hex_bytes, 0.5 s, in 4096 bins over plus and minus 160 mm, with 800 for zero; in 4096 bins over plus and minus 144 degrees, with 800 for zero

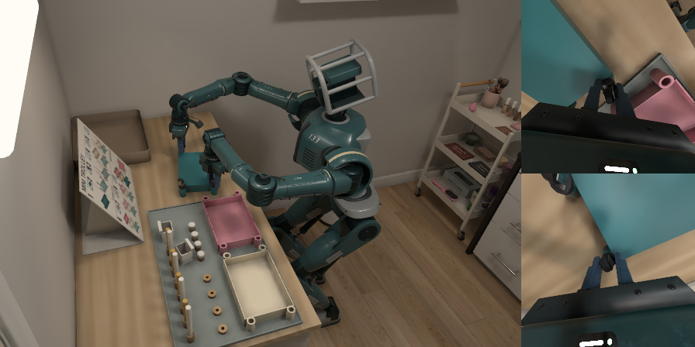R -268 989 1423, 0 100 0, -7 0 -100, 24. L -113 995 1205, 0 100 1, 75 0 -67, 25. Base. Camera 1049, 4 61 79, 100 -7 0

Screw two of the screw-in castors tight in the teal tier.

7F7801801803801B87FFF800800800800800800FED800800800
